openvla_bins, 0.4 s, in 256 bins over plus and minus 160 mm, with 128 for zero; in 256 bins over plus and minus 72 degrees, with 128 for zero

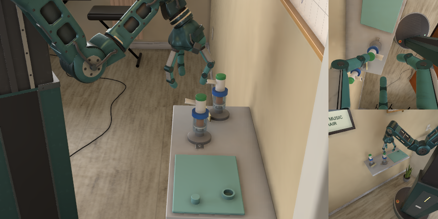R 61 -87 1173, 1 87 49, -95 -13 27, 73, tips 0 -45 152, 39 22 152, -39 22 152. Base. Camera 702, -1 -87 -49

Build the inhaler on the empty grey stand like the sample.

120 127 124 128 128 128 128 128 128 128 128 128 128 128 128 128 128 128 128
